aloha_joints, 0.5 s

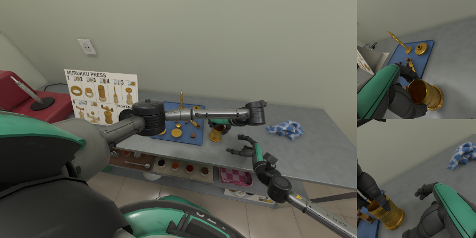R joints 34 59 -78 114 -37 -33 168, 455 -94 53, 36 79 -49, 91 -42 0, 83, tips 15 -2 125, 24 96 125, 6 96 125, -10 40 66, -21 39 60. L joints 64 4 -79 77 30 -113 122, 491 -1 84, -1 0 -100, -50 -87 1, 49, tips 15 -15 124, 24 -80 126, 6 -78 125, -10 -40 62, -21 -39 56. Torso joints 307. Base. Head 23 46. Camera 102 31 559, 59 27 -76, 39 -92 -3
[1.121, 0.074, -1.371, 1.337, 0.515, -1.979, 2.136, 0.52, 0.015, -0.015, 0.124, 0.024, -0.080, 0.126, 0.006, -0.078, 0.125, -0.010, -0.040, 0.062, -0.021, -0.039, 0.056, 0.601, 1.034, -1.359, 1.982, -0.651, -0.574, 2.939, 0.87, 0.015, -0.002, 0.125, 0.024, 0.096, 0.125, 0.006, 0.096, 0.125, -0.010, 0.040, 0.066, -0.021, 0.039, 0.060, 0.307, 0.000, 0.000, 0.000, 0.401, 0.800]

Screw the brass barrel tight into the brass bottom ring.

[1.171, 0.260, -1.494, 1.579, 0.506, -1.705, 1.818, 0.36, 0.018, -0.045, 0.117, 0.022, -0.063, 0.123, 0.006, -0.064, 0.121, -0.009, -0.040, 0.059, -0.021, -0.040, 0.053, 0.604, 1.033, -1.359, 1.979, -0.647, -0.572, 2.938, 0.87, 0.015, -0.002, 0.125, 0.023, 0.096, 0.125, 0.006, 0.097, 0.125, -0.010, 0.040, 0.065, -0.021, 0.039, 0.060, 0.306, 0.000, 0.000, 0.000, 0.401, 0.800]
